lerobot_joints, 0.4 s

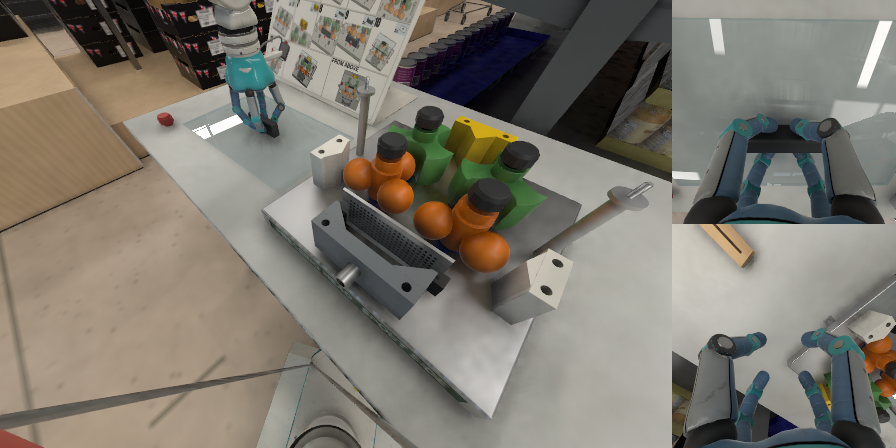R joints 62 87 -65 134 91 -80 -1, 323 -330 1015, -1 1 -100, 48 88 0, 54, tips 0 -34 123, 34 0 123, 0 34 123, -34 0 123. L joints 59 41 -67 64 -105 75 -37, 546 286 842, 0 -1 -100, 34 -94 1, 23, tips 0 18 123, 18 0 123, 0 -18 123, -19 0 123. Torso joints 518. Base. Head 15 54. Camera 147 19 1102, 57 15 -81, 26 -97 0
{"right_j1.pos": 61.5, "right_j2.pos": 87.2, "right_j3.pos": -64.8, "right_j4.pos": 133.8, "right_j5.pos": 90.6, "right_j6.pos": -79.8, "right_j7.pos": -0.7, "right_grip.pos": 43, "right_thumb_x.pos": 0.0, "right_thumb_y.pos": -33.9, "right_thumb_z.pos": 122.5, "right_index_x.pos": 33.8, "right_index_y.pos": 0.0, "right_index_z.pos": 123.2, "right_middle_x.pos": 0.0, "right_middle_y.pos": 33.6, "right_middle_z.pos": 122.8, "right_ring_x.pos": -33.7, "right_ring_y.pos": 0.0, "right_ring_z.pos": 123.0, "left_j1.pos": 58.9, "left_j2.pos": 40.6, "left_j3.pos": -66.6, "left_j4.pos": 63.9, "left_j5.pos": -105.2, "left_j6.pos": 75.3, "left_j7.pos": -36.6, "left_grip.pos": 18, "left_thumb_x.pos": 0.0, "left_thumb_y.pos": 18.0, "left_thumb_z.pos": 123.0, "left_index_x.pos": 18.3, "left_index_y.pos": 0.0, "left_index_z.pos": 122.7, "left_middle_x.pos": 0.0, "left_middle_y.pos": -18.4, "left_middle_z.pos": 123.0, "left_ring_x.pos": -18.7, "left_ring_y.pos": 0.0, "left_ring_z.pos": 122.8, "t1.pos": 518.3, "forward.pos": 0.0, "left.pos": 0.0, "turn_left.pos": 0.0, "pan.pos": 14.9, "tilt.pos": 54.0}

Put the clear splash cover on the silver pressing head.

{"right_j1.pos": 61.5, "right_j2.pos": 87.3, "right_j3.pos": -64.8, "right_j4.pos": 133.9, "right_j5.pos": 90.7, "right_j6.pos": -79.8, "right_j7.pos": -0.8, "right_grip.pos": 43, "right_thumb_x.pos": 0.0, "right_thumb_y.pos": -34.0, "right_thumb_z.pos": 122.5, "right_index_x.pos": 34.1, "right_index_y.pos": 0.0, "right_index_z.pos": 123.1, "right_middle_x.pos": 0.0, "right_middle_y.pos": 33.7, "right_middle_z.pos": 122.8, "right_ring_x.pos": -33.8, "right_ring_y.pos": 0.0, "right_ring_z.pos": 122.9, "left_j1.pos": 59.5, "left_j2.pos": 41.7, "left_j3.pos": -66.3, "left_j4.pos": 65.8, "left_j5.pos": -104.8, "left_j6.pos": 76.4, "left_j7.pos": -35.8, "left_grip.pos": 6, "left_thumb_x.pos": 0.0, "left_thumb_y.pos": 1.0, "left_thumb_z.pos": 114.0, "left_index_x.pos": -2.9, "left_index_y.pos": 0.0, "left_index_z.pos": 109.4, "left_middle_x.pos": 0.0, "left_middle_y.pos": 3.6, "left_middle_z.pos": 110.0, "left_ring_x.pos": 2.8, "left_ring_y.pos": 0.0, "left_ring_z.pos": 109.5, "t1.pos": 518.4, "forward.pos": 0.0, "left.pos": 0.0, "turn_left.pos": 0.0, "pan.pos": 14.8, "tilt.pos": 54.0}
